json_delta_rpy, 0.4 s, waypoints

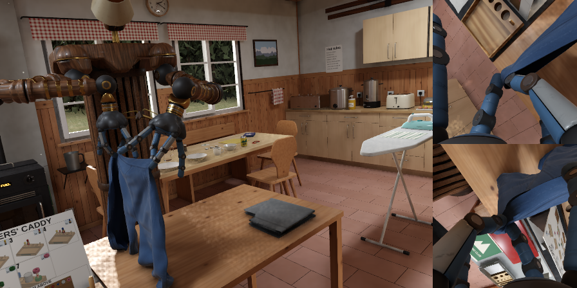R 485 -215 1226, 0 -1 -100, 37 -93 1, 0, tips 0 -9 178, 116 0 177, 3 11 177, -116 0 177. L 814 -185 1230, 4 -54 -84, -100 -8 0, 0, tips 0 6 180, 124 0 174, 8 -7 182, -115 0 177. Base. Camera 1796 -565 1481, -82 53 -20, 56 82 -10

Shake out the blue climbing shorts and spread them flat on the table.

{"right": {"position": {"x": -3.5, "y": 39.0, "z": -36.2}, "rotation": {"roll": 0.2, "pitch": 0.0, "yaw": 0.0}, "thumb": {"thumb_x": 0.0, "thumb_y": 29.9, "thumb_z": -23.7}, "middle": {"middle_x": -3.2, "middle_y": -40.4, "middle_z": -34.8}, "ring": {"ring_x": 0.1, "ring_y": 0.0, "ring_z": -0.3}}, "left": {"position": {"x": -2.7, "y": 38.6, "z": -36.3}, "rotation": {"roll": 1.6, "pitch": 0.3, "yaw": -0.4}, "thumb": {"thumb_x": 0.0, "thumb_y": -34.2, "thumb_z": -26.5}, "index": {"index_x": 5.1, "index_y": 0.0, "index_z": -4.1}, "middle": {"middle_x": -8.0, "middle_y": 54.4, "middle_z": -45.0}, "ring": {"ring_x": 0.1, "ring_y": 0.0, "ring_z": 0.1}}}
